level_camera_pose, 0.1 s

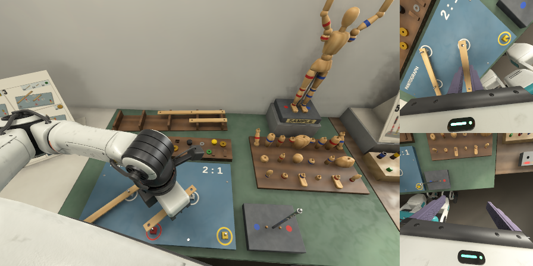R 387 265 30, 0 100 0, 96 0 -28, 128. L -79 475 142, 0 100 1, 66 1 -75, 19. Base. Head 16 50. Camera 565, 0 76 65, 100 0 0
R597566257500600500596500472128 L480619285500600501566501425019 B500500500 E500500

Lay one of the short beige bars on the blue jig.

L481621285500600500566500425000
